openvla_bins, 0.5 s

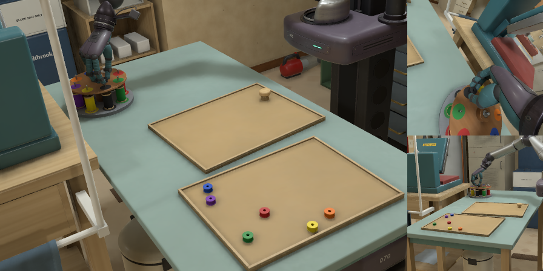R -292 -170 1543, 10 86 51, -51 48 -71, 14, tips 15 32 124, 24 61 125, 6 62 125, -10 42 57, -22 42 52. Base. Camera 1501, -10 -86 -51

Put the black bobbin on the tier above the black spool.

129 136 132 128 128 128 1 128 128 128 128 128 128 128 128 128 128 128 128 128 128 128 128 128 128
